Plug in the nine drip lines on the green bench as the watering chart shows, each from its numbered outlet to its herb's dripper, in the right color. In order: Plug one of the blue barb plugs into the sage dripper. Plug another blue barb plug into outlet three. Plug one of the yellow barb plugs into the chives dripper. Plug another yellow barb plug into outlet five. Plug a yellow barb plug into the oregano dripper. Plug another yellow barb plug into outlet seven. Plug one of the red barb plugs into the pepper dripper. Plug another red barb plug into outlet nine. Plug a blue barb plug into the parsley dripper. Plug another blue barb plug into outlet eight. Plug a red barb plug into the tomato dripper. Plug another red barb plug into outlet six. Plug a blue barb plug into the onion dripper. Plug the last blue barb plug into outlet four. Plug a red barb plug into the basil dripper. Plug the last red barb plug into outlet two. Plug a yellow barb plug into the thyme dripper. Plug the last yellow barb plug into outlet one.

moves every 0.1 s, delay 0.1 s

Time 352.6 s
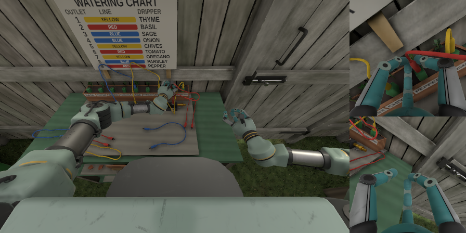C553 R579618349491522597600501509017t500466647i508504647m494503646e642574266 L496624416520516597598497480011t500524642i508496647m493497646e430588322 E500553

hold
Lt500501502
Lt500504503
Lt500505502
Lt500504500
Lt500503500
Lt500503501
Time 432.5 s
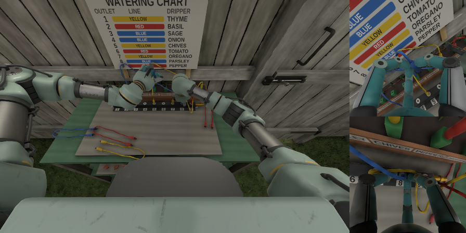C553 R520640392514590541594501467017t500466646i508504647m493503646e566589322 L477585389525517595597504474007t500524631i505501632m495500631e400549316 E500553

hold
R502498491
R501496483
R497492472
R494487465501499500500 L502499500
R496480464507494500500 L506507508502499501500
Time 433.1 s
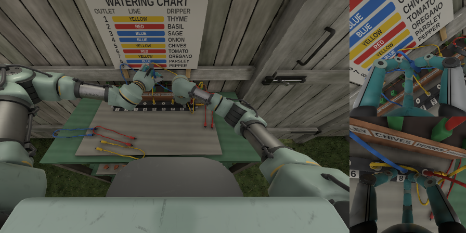C553 R520639387514590541594501467017t500466646i508504647m493503646e568590321 L477585389525517595597504474007t500524631i505501632m495500631e400549316 E500553

R502475467514488500500 L512518518503497501500
R512473470521484499500 L520532530505493501500
R522473470526483499500 L526544538505488500500
R535474468529484499500e566514469 L529552542503482499500
R546475466531485500500e575512460 L527557542500478498500
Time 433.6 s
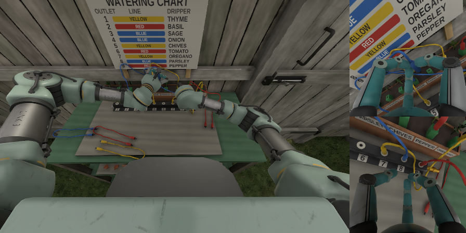C553 R522630376507578562598505483017t500466646i508504647m493503646e582593317 L483595399517513598598506482007t500524631i505501632m495500631e409556321 E500553

R556477464530487501500e582507451 L521555537497479498500
R563479463529489501500i499500499 L513550532496483499500
R567481464526491501500 L505539524
R568484465523493500500 L499529518
R569487467520495499500m501500499 L496519512499498500500t500487493
